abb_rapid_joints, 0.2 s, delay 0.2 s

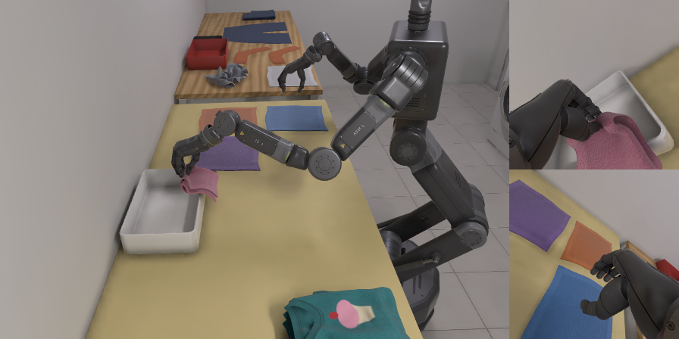R joints 31 31 -22 127 29 -97 27, 451 -183 172, 8 1 -100, 98 19 8, 49, tips 15 14 124, 21 79 125, 4 79 125, -13 80 122, -28 82 109. L joints 38 31 -5 78 14 -64 19, 632 451 124, 23 9 -97, -91 -35 -24, 1, tips 6 -33 124, 21 -47 125, 1 -51 127, -13 -50 123, -27 -48 109. Torso joints 303. Base. Camera 32 1433 823, 29 -80 -53, -94 -33 -3
T_ROB_R: MoveAbsJ [30.8,30.8,-21.6,126.8,29.1,-97.4,27.0], vmax, fine, tool0;
T_ROB_R: g_MoveTo 49.5;
T_ROB_R: Set_thumb [15.1,14.5,124.1];
T_ROB_R: Set_index [20.7,78.9,125.5];
T_ROB_R: Set_middle [4.1,79.1,125.0];
T_ROB_R: Set_ring [-12.8,79.6,121.8];
T_ROB_R: Set_little [-27.5,81.7,109.0];
T_ROB_L: MoveAbsJ [38.0,30.9,-5.0,77.6,14.2,-64.2,19.2], vmax, fine, tool0;
T_ROB_L: g_MoveTo 1.3;
T_ROB_L: Set_thumb [6.2,-32.8,124.1];
T_ROB_L: Set_index [21.1,-47.1,124.6];
T_ROB_L: Set_middle [1.3,-51.1,127.3];
T_ROB_L: Set_ring [-13.3,-49.7,123.1];
T_ROB_L: Set_little [-27.1,-48.5,109.4];
Set_torso [303.0];
Set_base [0.0,0.0,0.0];

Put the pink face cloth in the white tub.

T_ROB_R: Set_thumb [15.2,14.4,124.1];
T_ROB_R: Set_index [20.7,78.9,125.1];
T_ROB_R: Set_middle [4.1,79.1,124.9];
T_ROB_R: Set_ring [-12.7,79.8,121.8];
T_ROB_R: Set_little [-27.5,81.9,108.9];
T_ROB_L: MoveAbsJ [41.7,29.7,-6.1,70.0,14.0,-60.1,17.5], vmax, fine, tool0;
T_ROB_L: g_MoveTo 0.2;
T_ROB_L: Set_thumb [19.4,-74.6,104.3];
T_ROB_L: Set_index [18.3,-27.0,114.5];
T_ROB_L: Set_middle [5.5,-36.3,119.1];
T_ROB_L: Set_ring [-12.6,-47.1,121.9];
T_ROB_L: Set_little [-27.0,-48.5,109.4];
